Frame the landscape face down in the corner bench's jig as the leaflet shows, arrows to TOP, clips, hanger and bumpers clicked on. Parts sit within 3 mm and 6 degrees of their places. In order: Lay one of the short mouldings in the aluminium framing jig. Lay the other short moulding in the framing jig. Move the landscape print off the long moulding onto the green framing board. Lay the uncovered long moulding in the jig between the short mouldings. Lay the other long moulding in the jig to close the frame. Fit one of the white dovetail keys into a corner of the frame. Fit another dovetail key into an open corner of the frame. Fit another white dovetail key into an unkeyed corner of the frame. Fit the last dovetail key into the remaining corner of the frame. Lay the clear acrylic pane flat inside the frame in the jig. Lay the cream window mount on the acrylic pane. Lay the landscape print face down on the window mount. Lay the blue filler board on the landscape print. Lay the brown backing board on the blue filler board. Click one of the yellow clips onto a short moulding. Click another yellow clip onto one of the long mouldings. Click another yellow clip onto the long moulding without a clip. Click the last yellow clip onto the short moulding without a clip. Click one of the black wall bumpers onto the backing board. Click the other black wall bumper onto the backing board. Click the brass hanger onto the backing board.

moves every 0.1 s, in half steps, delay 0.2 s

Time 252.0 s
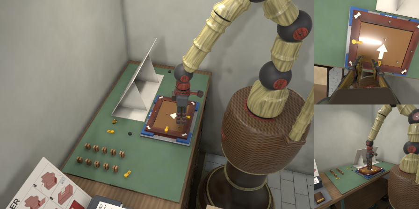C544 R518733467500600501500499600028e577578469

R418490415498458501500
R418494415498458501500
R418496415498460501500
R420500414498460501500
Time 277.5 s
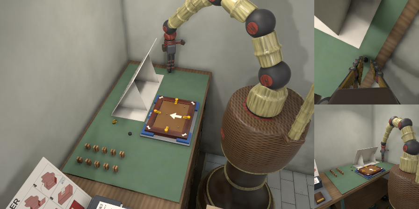C544 R513746595500600500478500598024e565607535

hold
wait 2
R503494497
hold
R501496497
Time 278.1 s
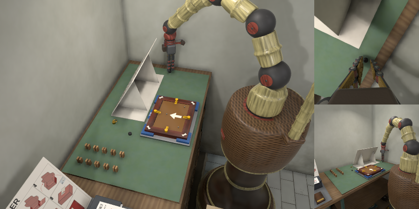C544 R512746595500600500478500597024e565607535

hold
R501496497
hold
hold
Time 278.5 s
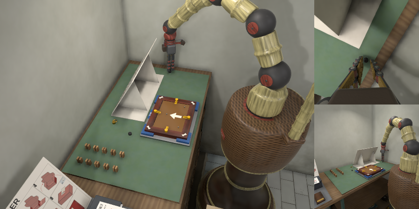C544 R512746595500600500478500597024e564607535

hold
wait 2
R502508495
R504520494
R504526494
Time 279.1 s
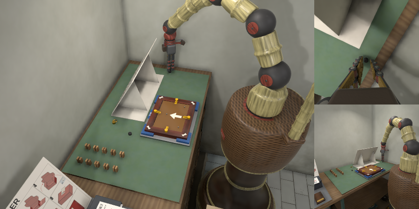C544 R512746595500600500478500597024e564607535

R501520497
R503510497
hold
hold
